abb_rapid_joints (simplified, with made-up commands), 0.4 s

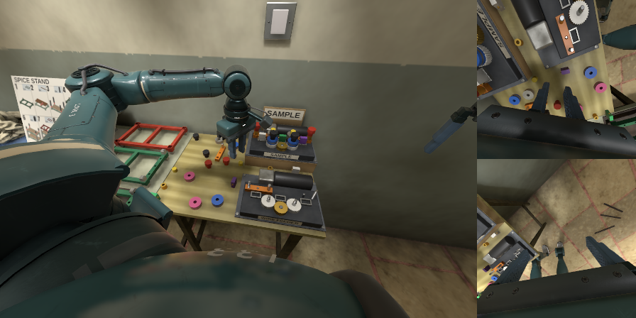R joints 106 31 -88 71 -80 104 -139, 546 -194 263, 0 0 -100, 0 -100 0, 110. L joints 97 63 -93 116 95 -92 -47, 404 272 145, 0 0 -100, -99 16 0, 28. Torso joints 346. Base. Camera 96 48 478, 59 42 -69, 58 -81 0
T_ROB_R: MoveAbsJ [105.7,31.1,-88.2,71.1,-80.3,103.7,-138.6], v10, fine, tool0;
T_ROB_R: g_MoveTo 110.0;
T_ROB_L: MoveAbsJ [97.3,63.3,-92.8,115.5,94.8,-92.1,-47.2], v10, fine, tool0;
T_ROB_L: g_MoveTo 28.4;
Set_torso [346.3];
Set_base [0.0,0.0,0.0];

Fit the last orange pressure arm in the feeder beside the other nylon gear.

T_ROB_R: MoveAbsJ [105.6,31.1,-88.2,71.2,-80.3,103.5,-138.5], v10, fine, tool0;
T_ROB_L: MoveAbsJ [96.9,65.9,-93.7,109.7,93.5,-91.6,-72.8], v150, fine, tool0;
T_ROB_L: g_MoveTo 31.3;
Set_torso [347.8];
